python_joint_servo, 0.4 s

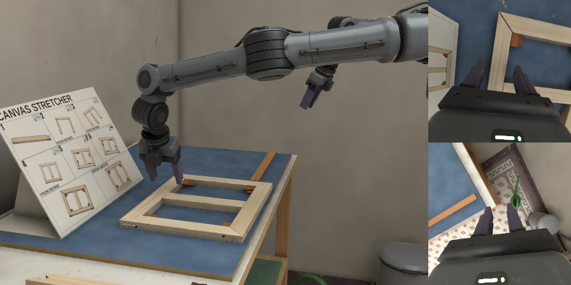R joints 92 44 -91 103 -74 -19 -39, 577 -209 182, 42 4 -90, 9 -100 0, 32. L joints 82 44 -101 41 -64 33 -155, 621 440 63, 17 -41 -90, -92 -39 0, 63. Torso joints 458. Base. Camera -258 1297 460, 62 -74 -24, -77 -64 1
right.servo_j([1.601, 0.775, -1.593, 1.802, -1.294, -0.328, -0.677])
right.gripper.move(0.032)
left.servo_j([1.427, 0.774, -1.761, 0.708, -1.111, 0.574, -2.707])
left.gripper.move(0.063)
torso.move(0.458)
base.move(0.000, 0.000, 0.000)

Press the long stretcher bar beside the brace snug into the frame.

left.servo_j([1.370, 0.736, -1.778, 0.644, -1.050, 0.599, -2.703])
